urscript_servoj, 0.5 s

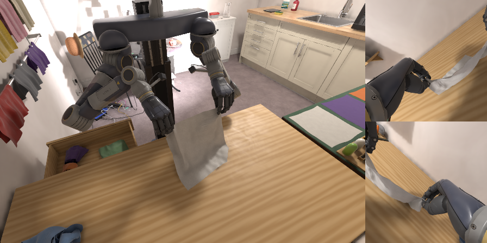R joints 54 60 -75 136 37 -86 49, 418 -111 983, 23 12 -97, 93 26 25, 0, tips 16 43 122, 21 56 125, 4 54 124, -13 52 122, -28 53 109. L joints 38 39 -59 139 16 -107 39, 407 126 987, 25 -8 -97, -97 7 -25, 0, tips 14 -43 123, 21 -55 125, 4 -54 124, -13 -50 122, -28 -52 110. Torso joints 531. Base. Camera 879 -232 1449, -69 27 -67, 39 92 -3
servoj([0.9468, 1.0521, -1.3131, 2.3674, 0.6470, -1.5003, 0.8544]) # right
rq_move(255) # right
set_thumb([0.016, 0.043, 0.122]) # right
set_index([0.021, 0.056, 0.125]) # right
set_middle([0.004, 0.054, 0.124]) # right
set_ring([-0.013, 0.052, 0.122]) # right
set_little([-0.028, 0.053, 0.109]) # right
servoj([0.6632, 0.6822, -1.0243, 2.4299, 0.2759, -1.8758, 0.6768]) # left
rq_move(255) # left
set_thumb([0.014, -0.043, 0.123]) # left
set_index([0.021, -0.055, 0.125]) # left
set_middle([0.004, -0.054, 0.124]) # left
set_ring([-0.013, -0.050, 0.122]) # left
set_little([-0.028, -0.052, 0.110]) # left
set_torso([0.531])
set_base([0.000, 0.000, 0.0000])

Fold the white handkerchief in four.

servoj([1.0173, 1.0619, -1.2652, 2.3826, 0.7356, -1.4981, 0.7991]) # right
rq_move(254) # right
set_thumb([0.016, 0.049, 0.121]) # right
set_index([0.020, 0.051, 0.124]) # right
servoj([0.5537, 0.7702, -1.0039, 2.4254, 0.2902, -1.9603, 0.7784]) # left
set_thumb([0.016, -0.048, 0.121]) # left
set_index([0.020, -0.050, 0.123]) # left
set_middle([0.004, -0.053, 0.124]) # left
set_torso([0.530])
set_base([0.000, 0.000, 0.0004])
